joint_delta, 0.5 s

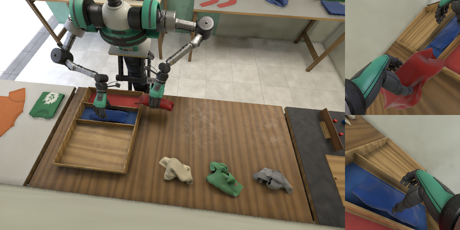R joints 49 36 -75 112 7 -76 76, 486 -54 81, 19 0 -98, 98 0 19, 72, tips 13 -7 124, 22 80 126, 4 81 125, -13 79 122, -28 80 109. L joints 65 90 -83 134 44 -39 46, 408 256 146, 11 -3 -99, -95 30 -11, 70, tips 18 -2 125, 21 -92 128, 4 -84 127, -13 -83 121, -28 -84 109. Torso joints 311. Base. Camera 930 423 962, -47 -5 -88, -11 99 1

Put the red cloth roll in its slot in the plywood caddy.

R506502509513513486491501t500500500i500500499m500500500r500500500l500500500 L500500500501501500500485t498480500i500500500m501516496r500501500l500500500 B500500500
